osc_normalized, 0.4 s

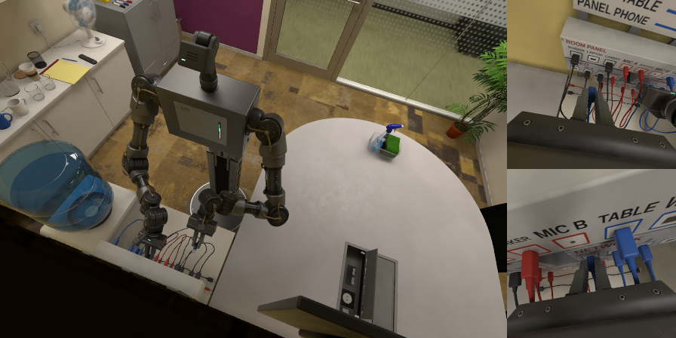R 604 -62 982, 62 0 -79, 0 -100 0, 13. L 508 130 1102, 67 -2 -74, -2 -100 1, 13. Base. Camera 702 331 2128, -52 -8 -85, -33 94 11

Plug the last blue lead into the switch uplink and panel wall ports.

[-0.003, -0.001, -0.001, 0.000, 0.000, 0.000, 0.49, 0.000, 0.000, 0.000, 0.000, 0.000, 0.000, 1.00, 0.000, 0.000, 0.000]
